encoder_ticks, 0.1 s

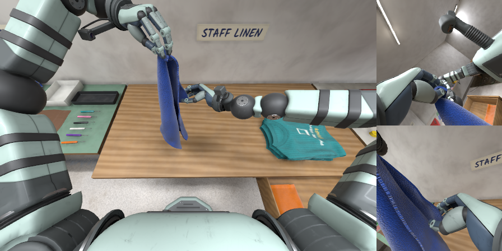R joints 130 45 50 128 -2 18 10, 470 16 1199, -3 94 -34, 100 3 0, 19, tips 13 25 104, 18 55 105, 3 57 105, -11 58 102. L joints 116 31 98 64 47 -93 -109, 421 59 1374, -39 -56 -73, 44 59 -68, 0, tips 12 -40 102, 19 -47 106, 3 -49 106, -11 -41 102. Torso joints 794. Base. Head 0 55. Camera 127 0 1517, 57 0 -82, 0 -100 0
3524,2555,2613,3503,2020,2249,2156,19,13,25,104,18,55,105,3,57,105,-11,58,102,3372,2395,3160,2780,2580,985,806,0,12,-40,102,19,-47,106,3,-49,106,-11,-41,102,794,0,0,2048,2048,2674

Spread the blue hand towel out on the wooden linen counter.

3524,2555,2613,3503,2020,2249,2156,18,13,26,104,18,53,105,3,54,105,-11,53,102,3372,2395,3159,2780,2579,985,806,0,16,-60,91,16,-30,98,4,-38,101,-11,-42,102,794,0,0,2048,2048,2672
